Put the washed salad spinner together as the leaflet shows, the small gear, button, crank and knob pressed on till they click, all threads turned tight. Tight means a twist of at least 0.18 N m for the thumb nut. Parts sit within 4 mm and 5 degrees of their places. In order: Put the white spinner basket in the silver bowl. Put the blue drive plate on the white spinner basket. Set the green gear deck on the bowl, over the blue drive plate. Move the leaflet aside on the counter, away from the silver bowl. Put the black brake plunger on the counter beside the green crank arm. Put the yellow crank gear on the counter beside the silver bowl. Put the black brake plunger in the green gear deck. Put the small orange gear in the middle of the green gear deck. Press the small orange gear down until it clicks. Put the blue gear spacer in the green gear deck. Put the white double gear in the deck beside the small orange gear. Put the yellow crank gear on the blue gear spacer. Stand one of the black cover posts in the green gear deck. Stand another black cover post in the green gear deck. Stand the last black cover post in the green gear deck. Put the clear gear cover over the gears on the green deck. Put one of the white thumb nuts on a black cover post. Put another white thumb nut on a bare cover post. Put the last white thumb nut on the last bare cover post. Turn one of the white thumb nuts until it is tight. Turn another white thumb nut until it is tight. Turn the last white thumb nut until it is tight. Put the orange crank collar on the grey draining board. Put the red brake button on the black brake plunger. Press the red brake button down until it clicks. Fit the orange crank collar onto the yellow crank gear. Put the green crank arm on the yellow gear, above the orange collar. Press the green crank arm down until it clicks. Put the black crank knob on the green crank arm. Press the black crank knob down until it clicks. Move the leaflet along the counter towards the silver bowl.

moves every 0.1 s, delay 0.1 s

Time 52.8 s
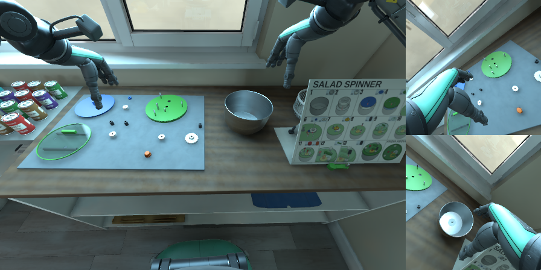C549 R552547352499600500494500600096t515488623i521606624m504606625r487607622l472604602e611540279 L432558343500600500506500400096t515512623i521394624m504394625r487393622l472396602e387555264 E496541

hold
E509497
E531489
E563477
E597464
E625454
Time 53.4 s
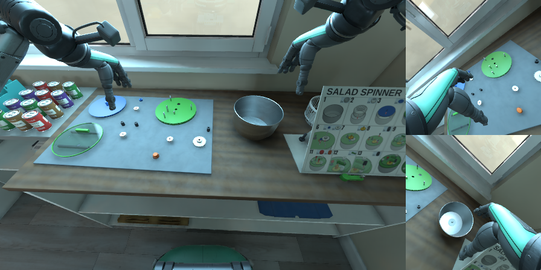C547 R563548346499600500504500600096t515488623i521606624m504606625r487607622l472604602e615540267 L443558349500600500497500400096t515512623i521394624m504394625r487393622l472396602e390555274 E502539

E643448
E647446
E638450
E616458
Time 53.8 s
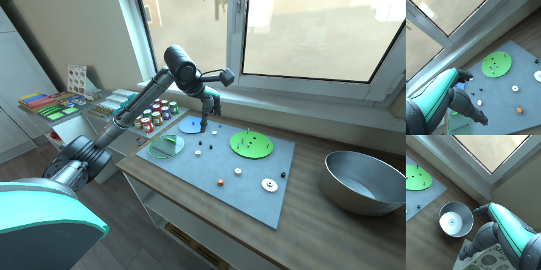C534 R613552294499600500555500583096t515488623i521606624m504606625r487607622l472604602e617545199 L512562359500600500445500416096t515512623i521394624m504394625r487393622l472396602e429560322 E534528

E583470
hold
hold
hold
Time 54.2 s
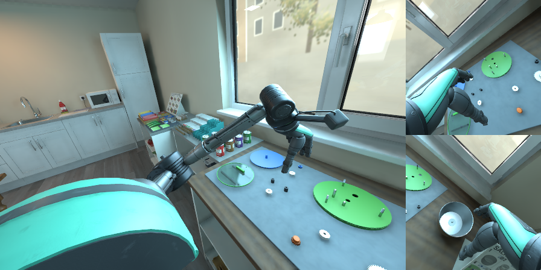C523 R629556241499600501584500554096t515488623i521606624m504606625r487607622l472604602e595549153 L563566342500600500416500446096t515512623i521394624m504394625r487393622l472396602e472564342 E557519

hold
hold
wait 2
R500497500 L500497500
R499490499e498489498 L499490499e502496497
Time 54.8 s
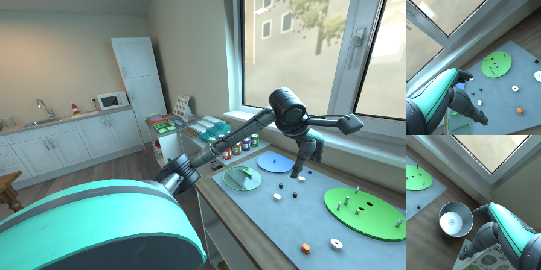C522 R630556238499600501585500552096t515488623i521606624m504606625r487607622l472604602e593549151 L566567340500600500415500448096t515512623i521394624m504394625r487393622l472396602e475564343 E559518

R499481499e496477496 L499481499e503490494
R499473499501500499500e495470496 L499474499501500499500e503484492
R498474499e495472499 L499474499e504483492
R499476500e496473499 L499476500500500500500e504483492
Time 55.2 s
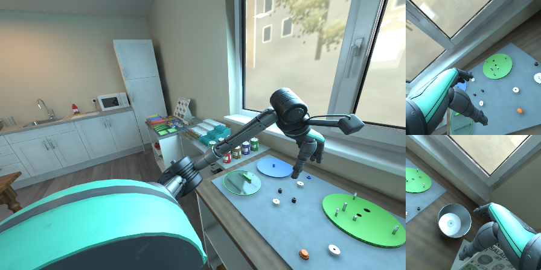C522 R632555239500600501585500552096t515488623i521606624m504606625r487607622l472604602e594547152 L568565341501600500415501448096t515512623i521394624m504394625r487393622l472396602e478566342 E559518

R501482501e496475499 L501482501e503484492
R502490501e496480498 L502490501e500489492
R501498500499500501500e497490498 L501498500500500501500e501496495
hold
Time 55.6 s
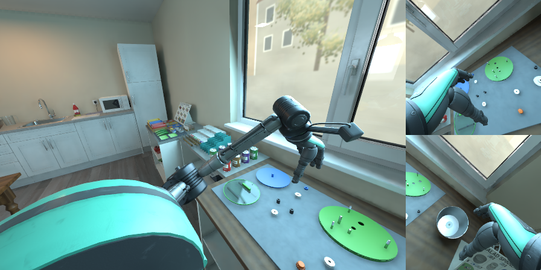C521 R635557241500600501585499552096t515488623i521606624m504606625r487607622l472604602e595547153 L572567343501600500415501448096t515512623i521394624m504394625r487393622l472396602e483570341 E559518

R500501500500500500500
hold
hold
hold
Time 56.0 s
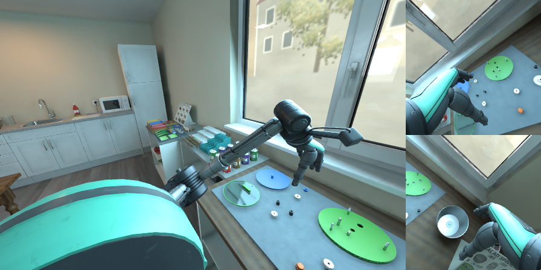C521 R635558241499600501585500552096t515488623i521606624m504606625r487607622l472604602e595547153 L572569343500600500415500448096t515512623i521394624m504394625r487393622l472396602e483571341 E559518

Ri501500500r500494501l500499500
R500499500i502500500m501500500r500467498l502482507
Rm502500500r502438474l505451500
Ri502500500m502500500r502443453l507437475
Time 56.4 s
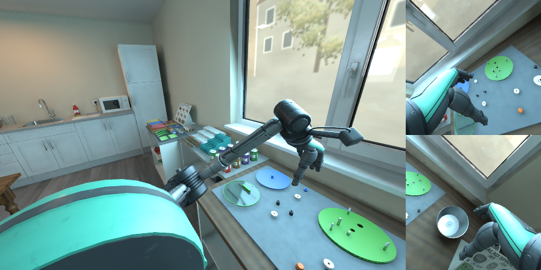C521 R635558241499600501585500552096t515488623i522605624m504606625r487597623l472600604e595547153 L572569343500600500415500448096t515512623i521394624m504394625r487393622l472396602e484571341 E559518

Rr503467451l505454453
Rr502492471l503482460
Rl500499479
Rl501500496
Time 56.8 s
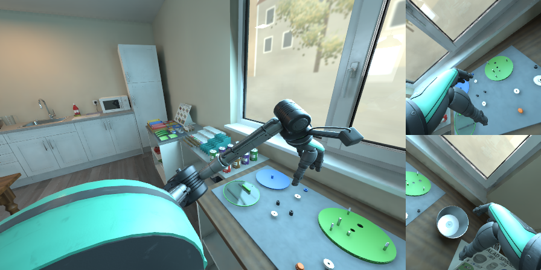C521 R635558241499600501586500552096t515488623i524605624m506606625r490540572l478538567e595547153 L572569343500600500415500448096t515512623i521394624m504394625r487393622l472396602e484571341 E559518

Rr500501496l501501496 B501503501
B504511505
Rl500501498 B508524511
B513537517
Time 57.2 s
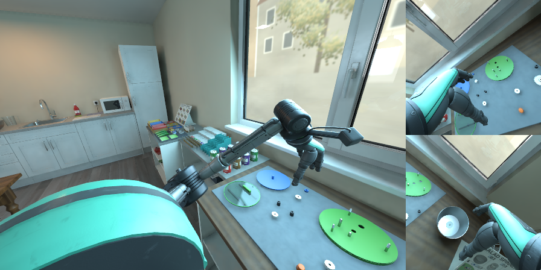C520 R635558241499600501586500552096t515488623i524605624m506606625r490540567l479539560e595547154 L572568344500600501415501448096t515512623i521394624m504394625r487393622l472396602e483571342 E559518

Rr500500499 B516548521
B519556525
B520560527
B520560527
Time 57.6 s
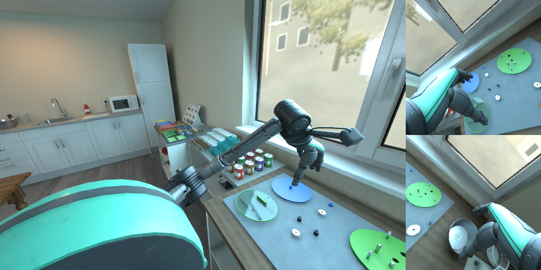C521 R635558241499600501585500552096t515488623i524605624m506606625r490540566l479539560e595547153 L572569343500600500415500448096t515512623i521394624m504394625r487393622l472396602e483571341 E559518

B519557526
B517551523
B514542519
B510531513
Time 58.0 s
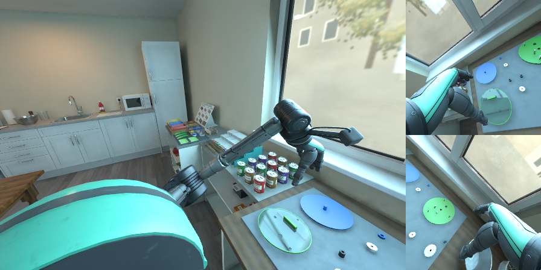C521 R635558241499600500585500552096t515488623i524605624m506606625r490540566l479539560e595547152 L572569343500600500415500448096t515512623i521394624m504394625r487393622l472396602e484570340 E559518

B506517508
hold
hold
hold
